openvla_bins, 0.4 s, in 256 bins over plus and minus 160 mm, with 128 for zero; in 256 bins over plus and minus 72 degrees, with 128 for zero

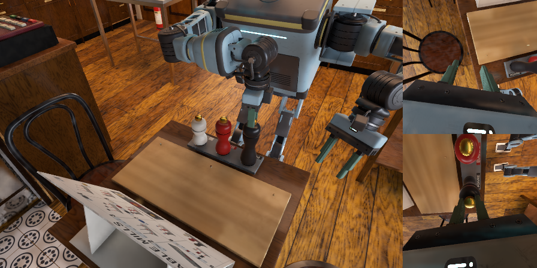R 154 -42 742, 5 75 66, 39 -63 67, 24. L 323 80 615, -37 84 41, -53 -55 65, 50. Base. Camera 1430, -5 -75 -66

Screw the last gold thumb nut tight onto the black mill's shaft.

128 128 128 128 128 128 81 128 128 128 128 128 128 117 128 128 128
